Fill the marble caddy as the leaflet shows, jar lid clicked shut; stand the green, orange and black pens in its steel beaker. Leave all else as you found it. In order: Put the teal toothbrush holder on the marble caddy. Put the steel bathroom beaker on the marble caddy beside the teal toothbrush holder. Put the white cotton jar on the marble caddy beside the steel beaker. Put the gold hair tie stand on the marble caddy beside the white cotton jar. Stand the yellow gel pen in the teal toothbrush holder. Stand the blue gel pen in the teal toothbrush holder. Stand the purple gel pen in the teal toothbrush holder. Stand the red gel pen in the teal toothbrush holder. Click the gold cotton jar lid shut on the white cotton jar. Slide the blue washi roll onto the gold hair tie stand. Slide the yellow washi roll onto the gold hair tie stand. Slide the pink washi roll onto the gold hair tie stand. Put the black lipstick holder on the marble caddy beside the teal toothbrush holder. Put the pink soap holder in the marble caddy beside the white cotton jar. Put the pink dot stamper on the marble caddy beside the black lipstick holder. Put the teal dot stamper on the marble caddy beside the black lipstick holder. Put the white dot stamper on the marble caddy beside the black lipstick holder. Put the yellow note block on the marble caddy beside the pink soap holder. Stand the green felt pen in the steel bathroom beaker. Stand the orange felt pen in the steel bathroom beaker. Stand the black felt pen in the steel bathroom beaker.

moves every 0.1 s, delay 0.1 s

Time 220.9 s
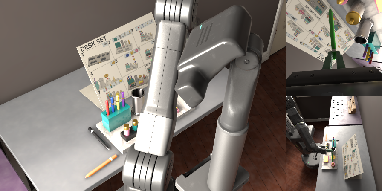C543 R506723545434560545485548413011e519618460

R472480492487525517500
R470482492488525515500
R469487492489523514500
R473499492490519512500
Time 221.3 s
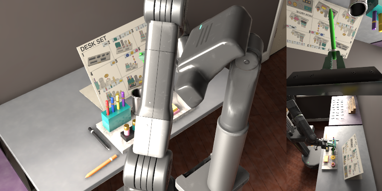C543 R492714542441554560439519423011e509609447

R480511493492515510500
R489515496495511507500
R495513498497507504500
R499506499498503502500
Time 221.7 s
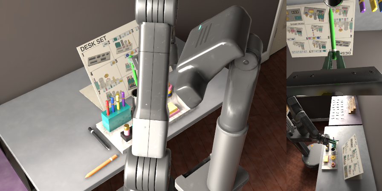C543 R485718540447553566423502436011e507610448

R500501498499501501500
hold
hold
R502503495
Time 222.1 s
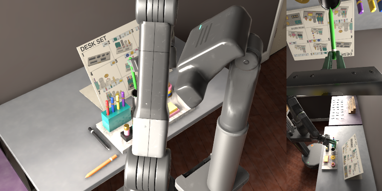C543 R485719539447553566422500438011e507610448

R506506491
R508511488
R507515489
R504520493
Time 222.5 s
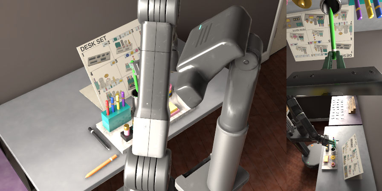C543 R488723536447553566422500438011e510611450

R501522497
R499524499
R499524499
R500524499
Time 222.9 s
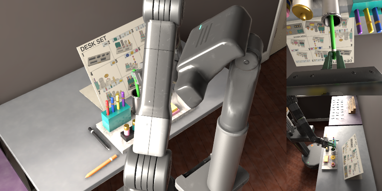C543 R488733535447553566422500438011e513616459

R500524499
R499522498
R499518498
R500513499
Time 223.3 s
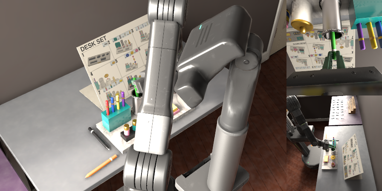C543 R488744535447553566422500438011e516623468

R500508499
R500504499
hold
hold
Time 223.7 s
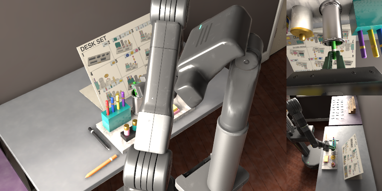C543 R488747535447553566422500438011e517625470

R499500499501500500510
hold
R500500499500500500500
hold
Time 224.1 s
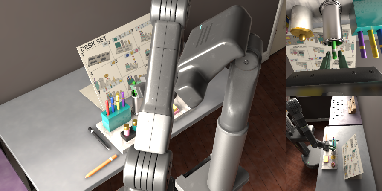C543 R488747535447553566422500438021e517625470

R502497496
R505493492
R509486486500498499500
R513479481500495497500
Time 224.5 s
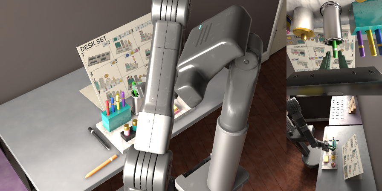C543 R491744532447553566423500437021e518622466

R512473481500492496500
R506468486500488494500
R498470486499485493500
R489479479499483492500
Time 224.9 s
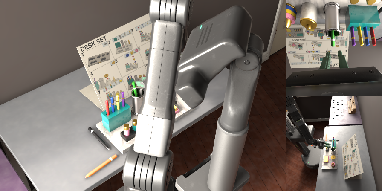C543 R494732525441558556434506425021e515613453

R482492469499479490508
R477505459499475488500
R474514454499472486500
R475518453499470486500
